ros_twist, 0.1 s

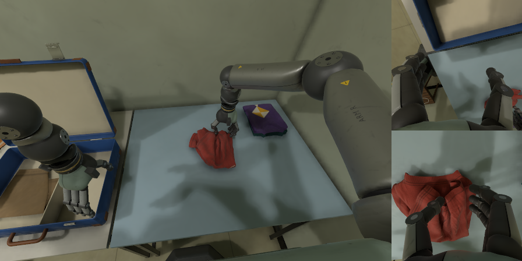R 643 -208 813, -1 -1 -100, -8 -100 1, 48, tips 0 -34 145, 23 32 147, 0 32 147, -23 33 147. L 369 265 931, 0 0 -100, 95 -30 0, 122, tips 0 71 145, 23 -69 147, 0 -69 147, -23 -69 147. Base. Head -7 49. Camera 133 -9 1429, 65 -8 -75, -12 -99 0

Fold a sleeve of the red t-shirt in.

right_twist: {linear: {x: -0.006, y: 0.004, z: -0.058}, angular: {x: 0.00, y: 0.00, z: 0.00}}
right_gripper: {position: 0.049}
right_thumb: {thumb_x: 0.000, thumb_y: 0.000, thumb_z: 0.000}
right_index: {index_x: 0.000, index_y: 0.000, index_z: 0.000}
right_middle: {middle_x: 0.000, middle_y: 0.000, middle_z: 0.000}
right_ring: {ring_x: 0.000, ring_y: 0.000, ring_z: 0.000}
left_twist: {linear: {x: 0.000, y: 0.000, z: 0.000}, angular: {x: 0.00, y: 0.00, z: 0.00}}
left_gripper: {position: 0.123}
left_thumb: {thumb_x: 0.000, thumb_y: 0.000, thumb_z: 0.000}
left_index: {index_x: 0.000, index_y: 0.000, index_z: 0.000}
left_middle: {middle_x: 0.000, middle_y: 0.000, middle_z: 0.000}
left_ring: {ring_x: 0.000, ring_y: 0.000, ring_z: 0.000}
cmd_vel: {linear: {x: 0.000, y: 0.000}, angular: {z: 0.00}}
head: {pan: 0.00, tilt: 0.00}
